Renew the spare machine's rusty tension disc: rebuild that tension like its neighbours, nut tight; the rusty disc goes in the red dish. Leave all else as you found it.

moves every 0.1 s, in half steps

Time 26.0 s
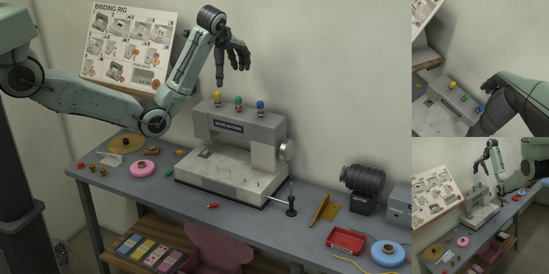C530 R505677652500600500545500589115t519487648i527625649m505626650r484626645e445684599

hold
Rm500498500
Ri497500500m500477498r500488501
Ri495500500m501448482r500451492
Ri493500499m502436455r502430465
Rm502455450r503442438
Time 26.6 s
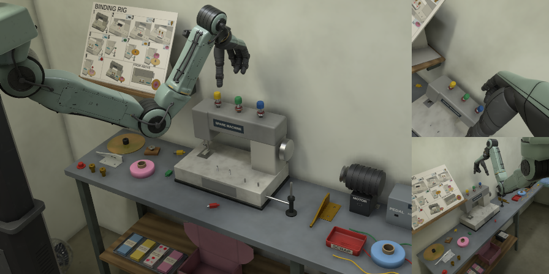C530 R505677652500600500545500589091t519487648i522623649m506571629r483575635e445684599

Rm502481465r503474446
Rm501496487r501495471
Rm500498492r500500491
Ri500501500m500500494
R501504504500502500500t500503501i500497500m500500496
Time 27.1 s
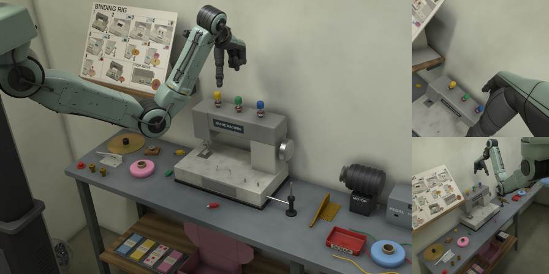C530 R505677652500600500545500589080t520487647i520621650m508552591r486549580e445684599

R503510510500508500500t500507501i500493500
R507516520500514500500t500510501i500491500
R511524529502522499500t500511500i500491500
R512528533500526497500t500510500i500490500
R510528535500528497500t500510500i500490498
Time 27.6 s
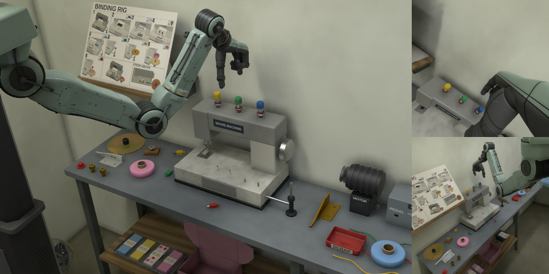C530 R508682658500600500559500581060t520501649i520607650m508553590r486549580e441687603

R509530533500528497500t500510500i500489492
R510532532500528497500t500510495i501490486
R509532530502528499500t501511488i502491484
R509534530502528499500t501510484i502492489
R508536529502528496500t501507486
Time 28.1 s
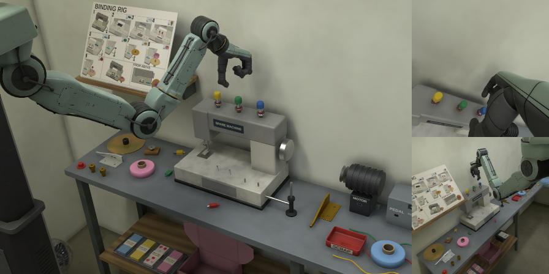C530 R510691667501600501579499562033t521519638i522589632m508553590r486549580e435690608

R506538525502528496500t501506491i500497498
R505538524500528497500t501505496i500496500
R504540519500528497500
R504542517500528497500
R503542515500526497500t500501500
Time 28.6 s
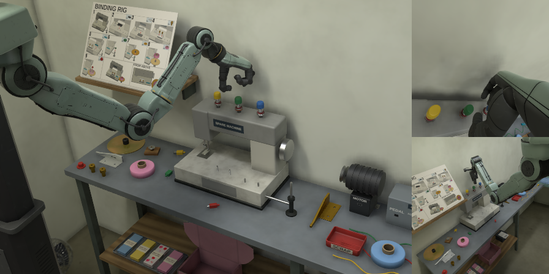C530 R512702673503600501592496538024t522526629i522584631m508553590r486549580e428693612

R501536509500522497500t500502500
R501526504500516500500t500500499i500499499
R501514502500508500500t500502499i500497499m500500498r500500499
Rt500502500i500500499m500500499r500500501
Ri500501500m500500501r500500501
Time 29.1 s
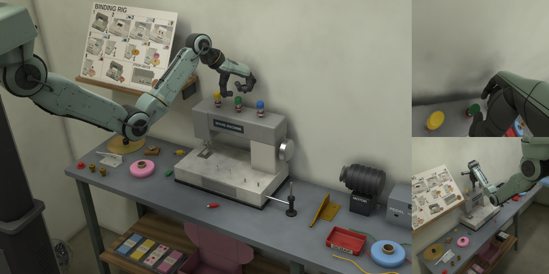C530 R513708674504600501596496526020t522528628i523582630m508553589r486549579e426695613

Rm500500501
hold
R497508500
R497520500
R497526500
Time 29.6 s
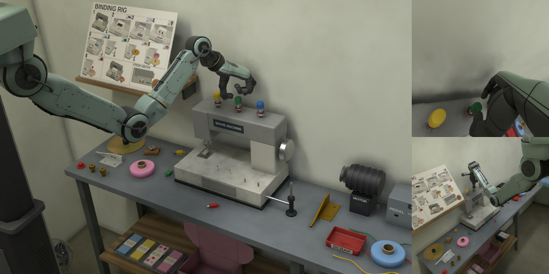C530 R512711674504600501596496526020t522529629i523584630m508553590r486549580e425696612

R498526501
R500524500
R500520500
R500512500
hold
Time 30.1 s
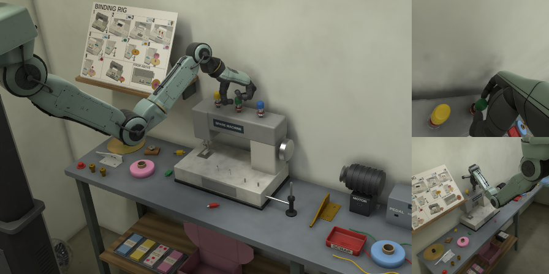C530 R512716674504600501596496526020t522529629i523584630m508553590r486549580e423698611

hold
R500500500
Rt500504500i500497500
Rt500505500i500495500
hold
Ri500495500
Rt500501500i500495500
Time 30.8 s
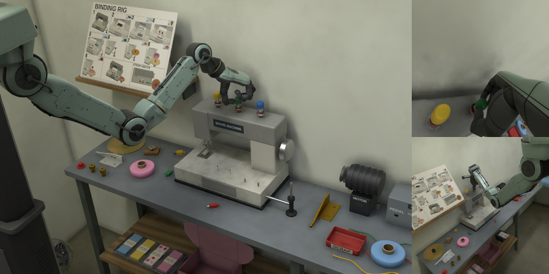C530 R512716674504600501596496526012t522534629i523578630m508553590r486549580e423698611

Rt500501500i501495500
Rt500503500i500501500
Rt500499500i500499500
Rt501506497i501492497m500500498r500500498
Rt502513494i503485493m500500496r500500496
Rt502518492i504482490
Ri503483491m500500496r500500496
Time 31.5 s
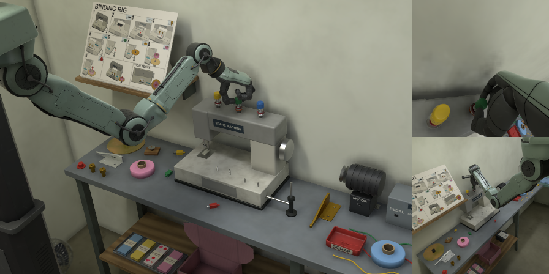C530 R512716674504600501596496526008t522536628i525575630m508553586r486549576e423698611

R498500501502480499500t502518492i503482491m500500496r500500497
R501500502502450499500m500500496r500500497
R501500502500430500500m500500496r500501497
R501500504500424500500
R501500504500424500500i499482490m500500496r500501497
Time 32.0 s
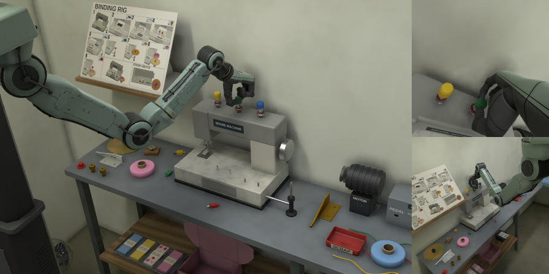C530 R513716674503600503569496573008t521537628i529574631m508553580r486550572e428698605

R500500503500426500500
R500500503501426502500t504517492m500501497r500501497
R500500503501440502500
R500500503502470499500
Rr500501499
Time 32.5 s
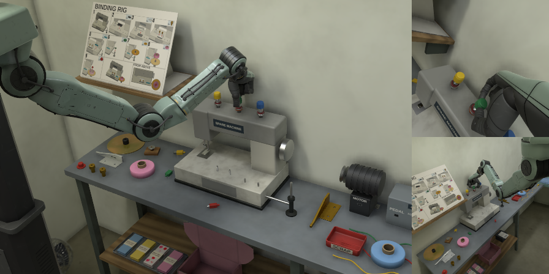C530 R513716675502600504526495597008t522536628i527575631m508554576r486551568e438689603

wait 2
Rt502510496i500489495
Rt500501500i500499500
Rt500499500i500501500
R498500501
Rt500499500i500501500
Rt500499500
Rt500495500i500504500
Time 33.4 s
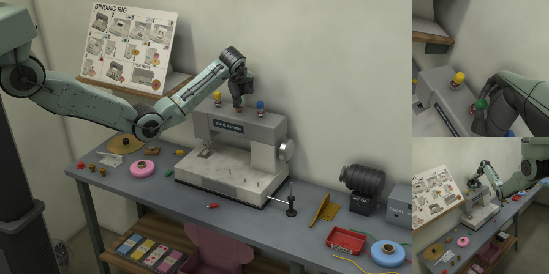C530 R513716675502600505526495596012t521534629i526577631m508554576r486552568e438690603

Rt501492499i498509499m500499506r500498505
Rt501489499i497511499m500498509r500499506
Rt499489505i496511502m500498509r500499506
Rt497490511i496508507m500500507r500499506
Rt496491515i496510513r500499505
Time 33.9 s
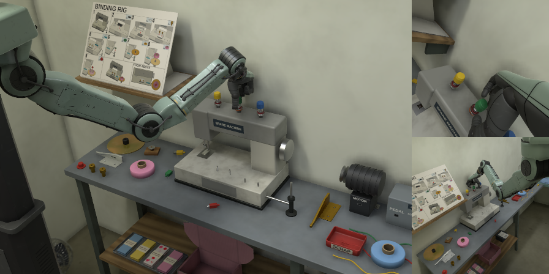C530 R513716675502600505526495596033t521519634i522591634m508551587r486550575e438690603

Rt499492514i498507515m500501503r500499504
Rt502492509i499509511
hold
hold
Rt502500500
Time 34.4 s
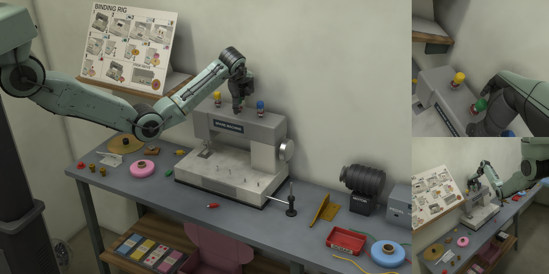C530 R513716675502600505526495596050t521509648i520604650m508552589r487549579e438690603

Rt501499500
R500500500500502500500t498500500
R500500500502508499500
R499498498503518498500
R498496497505530497500
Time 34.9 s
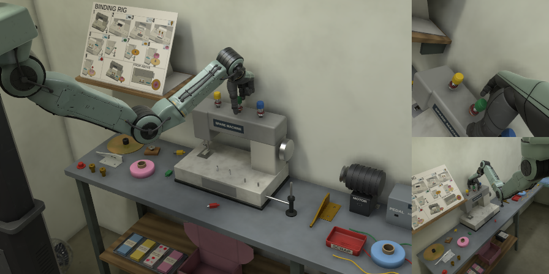C530 R513716675503600506533494594050t520509648i520604650m508552589r487549579e436692602

R495496496505538494500
R494496495507544493500
R492496496507548493500
R489496495507548493500
R488496497507546493500
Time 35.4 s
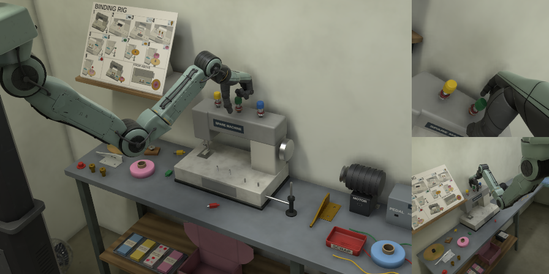C530 R511715674512599509568485571050t520509648i520604650m508552589r487549579e424703601

R488498497505544494500
R487498499505542494500
R487500502504540492500
R487500502503536493500
R487502502504530495500
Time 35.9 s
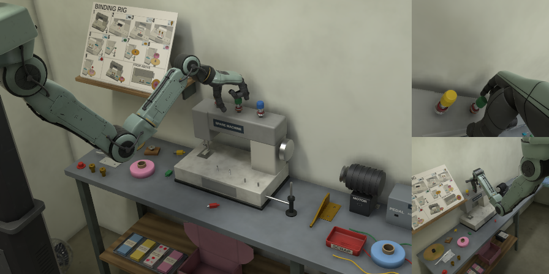C530 R508714673522597508589477539050t520509648i520604650m508552589r487549579e414708603

R488500501504524495500
R491500501500516497500
R494502502500510500500
hold
hold
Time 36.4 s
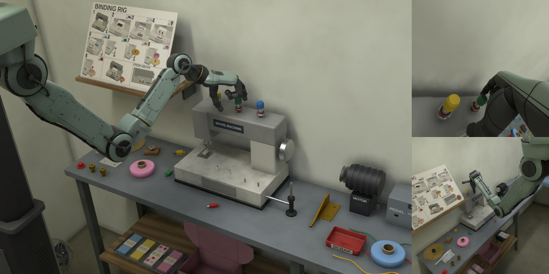C530 R506714674525597507593474525050t520509648i520604650m508552589r487549579e411708605

hold
R481500504
R461500508
R461500508
R471500504
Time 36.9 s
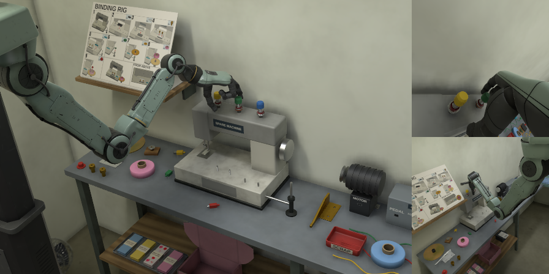C530 R500715676525597507593474525053t520509648i521611649m508552590r487549579e408710605

R477498492i499490500
R481498484i499490500
R490500475i498491500
R500502468i497494500
R510502469
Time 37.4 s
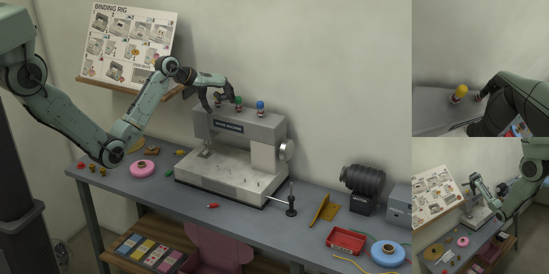C530 R497715671525596507593474526046t520509648i520596650m508552590r487549579e405712602

R517502476i498503500
R521500485i498506500
R523500494i499508500
R522500506i500510500
R519502516i500511500
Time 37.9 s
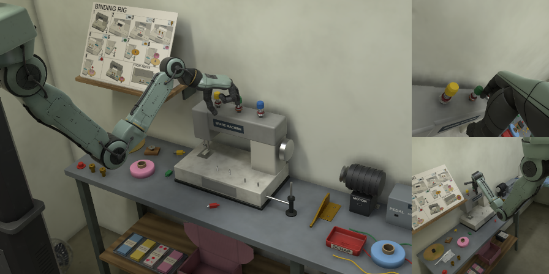C530 R502715668525597507593474524047t520509648i518598650m508552590r487549579e407712601

R513500525i500511500
R504500534i501509500
R492498537i502503500
R482498530i503497501
R476498517i503492501
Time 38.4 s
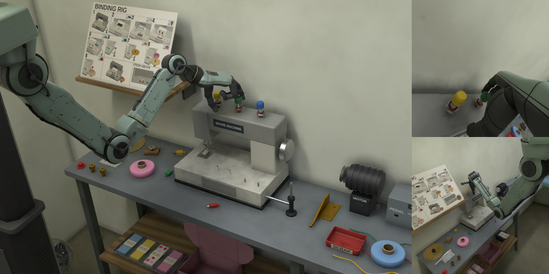C530 R501715675525597507593474525055t519509648i519615649m508552590r487549579e408710605

R478498504i502489501
R481500494i501488501
R484500484i499489500
R490500475i498491500
R498500470
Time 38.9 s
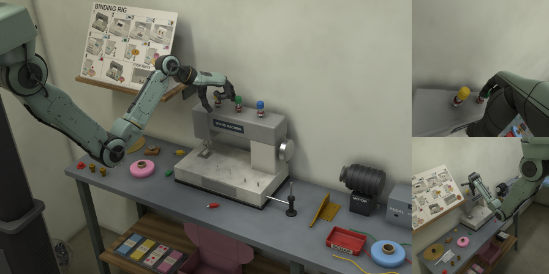C530 R496715673525596507593474526047t520509648i522598650m508552590r487549579e405712603

R510502469
R517502476i498502500
R521502485i498505500
R524502495i498508500
R522500506i499510500
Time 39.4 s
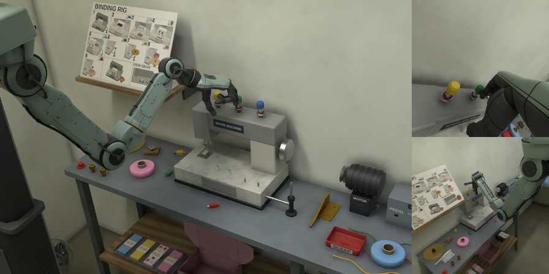C530 R501715668525596507593474525046t520509648i518595650m508552590r487549579e406712601

R519500516i500512500
R514500527i501512500
R506500535i501510499
R492498537i503503500
R481498531
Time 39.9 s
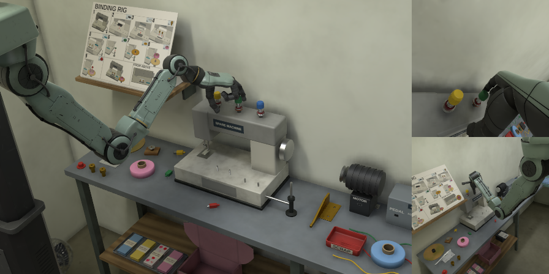C530 R503715674525597507594474524055t520509648i518614649m508552590r487549579e409710604

R476498517i503493501
R478498504i501490501
R481500494i500489501
R484500484i499489501
R490502475i498491500
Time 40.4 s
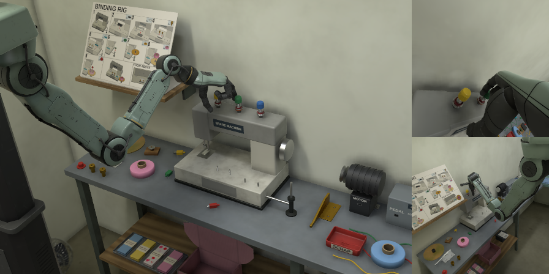C530 R497715675525596507593474526050t519509648i522603650m508552590r487549579e406711604

R500500468i498494500
R511502467i497498500
R519502474i497502500
R523502484i497506500
R524502495i498509500
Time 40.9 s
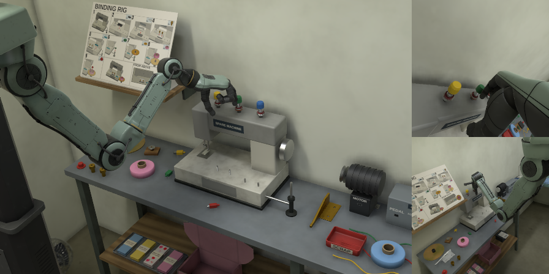C530 R500715668526596507593474525046t520509648i518595650m508552590r487549579e406713600

R520502508i499510500
R519502516i500511499
R513502525i500511499
R507500534i501508499
R511496532i502502500
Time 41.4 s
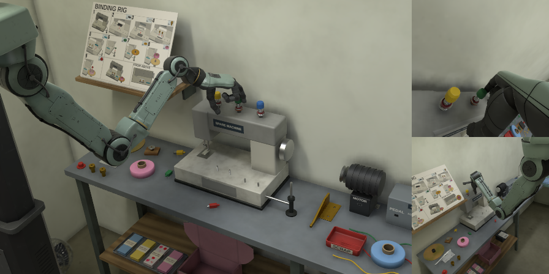C530 R504715672525597507594474524053t520509648i517611649m508552590r487549579e409710603

R516494523i503497501
R514496510i502496501
R509498499i501496500
Ri500496500
hold
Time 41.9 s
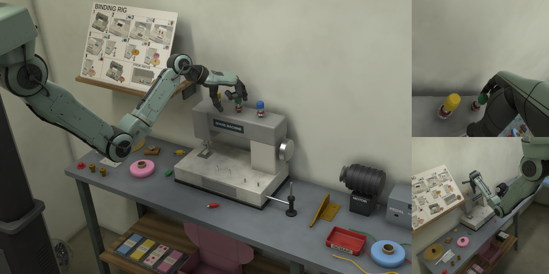C530 R506715674525597507593474525050t519509648i520604650m508552590r487549579e411708605

R497500502
R490502514
R485502523
R476502522
R469500515
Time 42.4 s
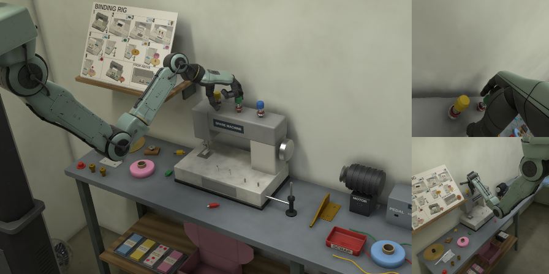C530 R502715678525597507593474525050t520509648i520603650m508552590r487549579e409708607

R464500504
R467500492
R483498476
R497500465
R504502465
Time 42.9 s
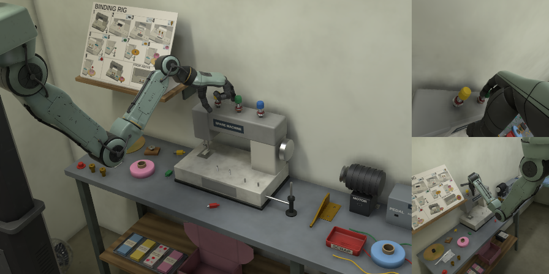C530 R496715674525596508593473526049t520509648i522601650m508552590r487549579e405712603

R508502467
R516502471i497504500
R522502479i497507500
R525502487i497510499
R526504499i498512499
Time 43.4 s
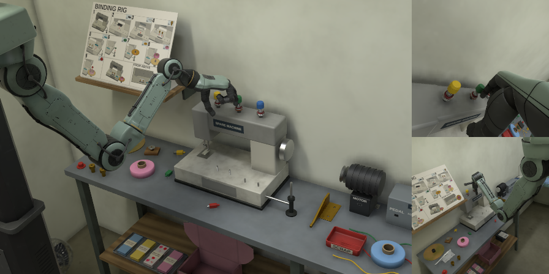C530 R500715667526596507593473525048t520509648i518600650m508552590r487549579e406713600

R523502511i500511499
R517500520i501508499
R509500526i502504500
R503500528t500501500i502499501
R514498522t500506494i502496501
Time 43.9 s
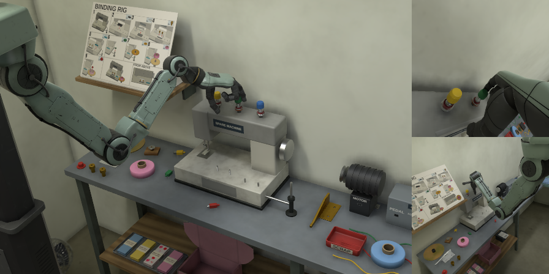C530 R504715673525597507593474525053t519510648i518612649m508552590r487549579e409710603

R529496513t501510486
R529496506500500503500t502511481
R520496503497500507500t501505488
R517496503499500508500t501505494
R514498502498500511500t501506498
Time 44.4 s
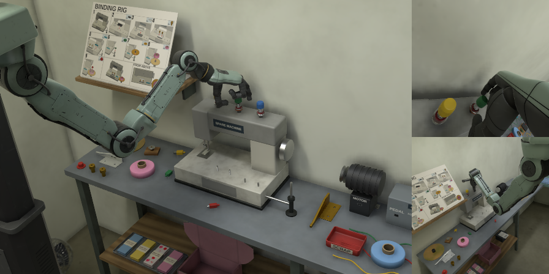C530 R510715674519598505595480525038t522524630i519608649m508552590r487549579e415706607

R514500502498500511500t501506499
R513502501497500512500t500502499i500494501
R511502502497500512500t500502499i501490501m500500498r500500498
R508502501498500511500t499496500i500496500m500500501r500500501
R506502501497500510500t500498500i500497496m500500501
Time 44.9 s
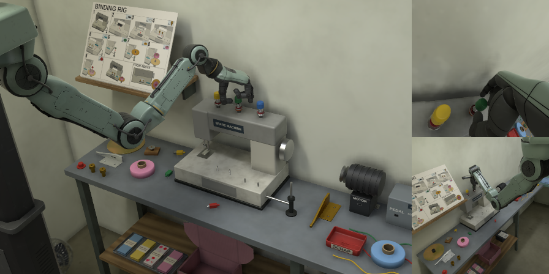C530 R512715674508600503596492526031t522526629i520601650m508552589r487549579e421700610

R502502499496500508500i500495490m500500501
R500500500499500506500i501492486
Ri500496492
Ri501497492
Rt499495503i501496493
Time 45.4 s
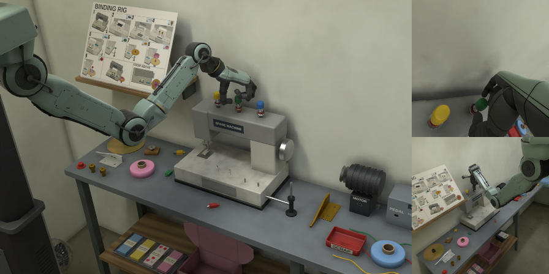C530 R512716674505600502597495526027t522526629i521592634m508552590r487549580e423698611

Ri501496494
Ri501496498
Ri501495500
Ri501495500
Ri500495500
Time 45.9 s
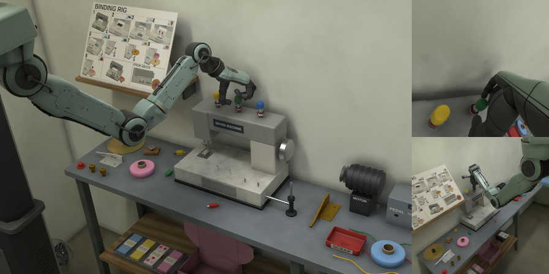C530 R512716674505600502597495526028t521521632i523584630m508552590r487549580e423698611

Ri500495500
Ri500495500
Ri501495500
Ri501495500
Ri500495500
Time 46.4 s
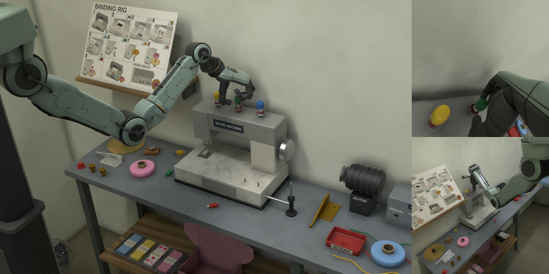C530 R512716674505600502597495526024t521521632i524577631m508552590r487549580e423698611

Rt501501499i500499500
R500500500t500504498i500498499m500500499r500500499
Rt501506498i501496498m500500496r500500496
Rt500507498i501495497
Rm500500496r500500496
Rt501506498i501492498m500500496r500500497
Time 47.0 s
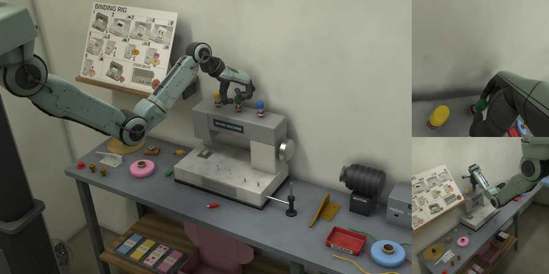C530 R513716674505600502597495525015t522529629i524575629m508552586r487549576e423698611

Rm500500496r500500497
Rt501504498i501492498m500500496r500500497
Ri501492498m500500496r500501497
R496500501500494500500m500500496r500501497
R496500501500466500500m500500497r500501497
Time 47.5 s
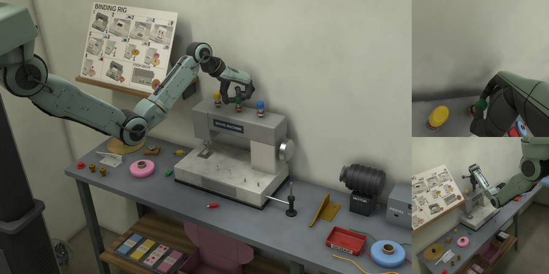C530 R513716674505600502596495527010t523533627i524573631m508553579r487550571e423698611

R497500500500438500500m500501497r500501497
R497500500500426500500t500501500
R497500500500424500500r500501498
R497500500500424500500i502492496r500501499
R497500500501424502500
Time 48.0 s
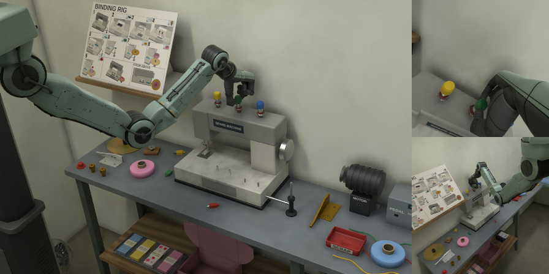C530 R513716675503600503559496581011t522533628i524573631m508554576r486551567e431695604

R497498500501424502500
R499498498503428500500
R499498498503430500500
R499494498500448500500
R499490498500476500500
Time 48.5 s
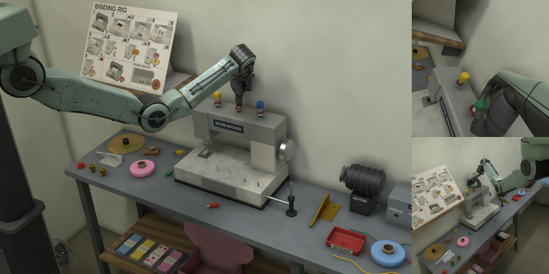C530 R513715676500600504499496600011t523533628i525572631m508554576r486551567e444681604

R499490498
hold
hold
hold
R500500500
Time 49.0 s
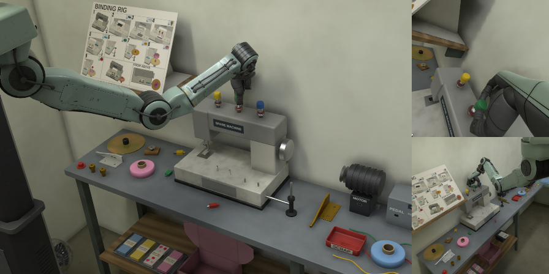C530 R513714675500600504497496600011t523533628i525572630m508554576r486551567e445680604

R500496500
R500488500
R498480501
R495474503
R480478514
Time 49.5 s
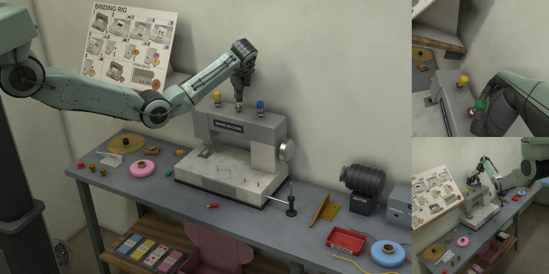C530 R512710676500600504497496600011t523533628i525572630m508554576r486551567e446679605

R459488529
R451514535
R459544529
R476560517
R490560507
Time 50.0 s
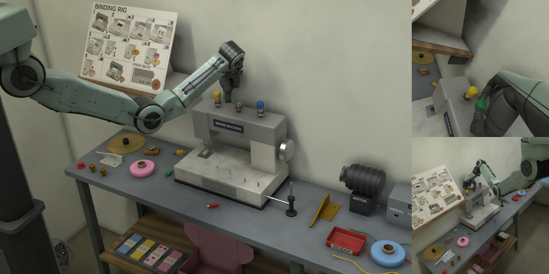C530 R502717683500600504497496600011t523533628i525572630m508554576r486551567e439686607

R500550500
R500538500
R500524500t500501499i500496498
Rt500501500i500499500
Rt500499500i500501500
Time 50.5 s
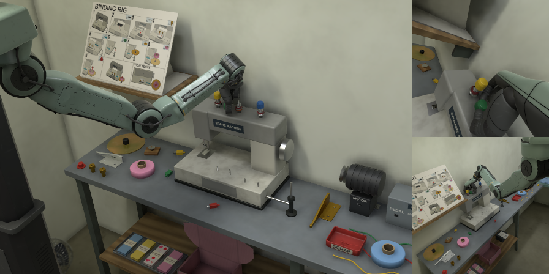C530 R502726683500600504497496600011t523532629i524572631m508554576r486551567e437689606

hold
Rt500498500i500501500
Rt500498500i500501500
Rt500495500i500505499m500500501r500500501
Rt500494500i499509499m500499506r500498506
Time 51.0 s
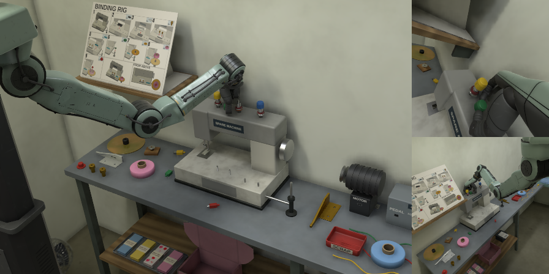C530 R502726683500600504497496600016t523529629i524575631m508554576r486551567e437689606

Rt499497500m500500507r500499506
Ri499505500m500500507r500499506
Rt500502500i499502500m500500507r500499506
Rt500503500m500499506r500499505
Rt500503500r500499504
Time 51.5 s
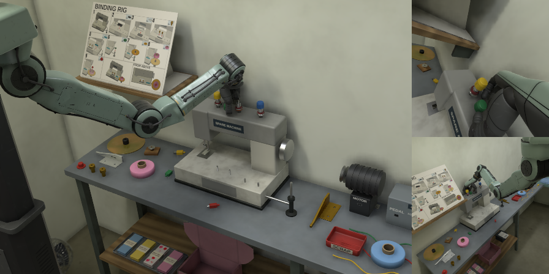C530 R502726683500600504497496600022t522527629i523584630m508552588r487549577e437689606

Rm500500502
hold
R500492500t500503500i500497500
R500474500t500504500i500495500
R500450500t500504500
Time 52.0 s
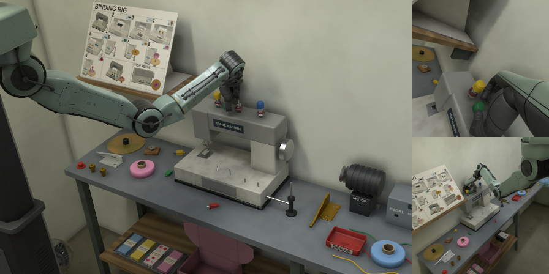C530 R502722683500600504497496600016t522532629i523580630m508552589r487548579e437688607

R500424500t500501500i500499500
R512426489500502500500t500498500i500499500
R536454472501508502500t500499500i500500501
R549494465501510502500t500501499i500497499m500500499
R547528469500510500500t500501500i500499500m500500501
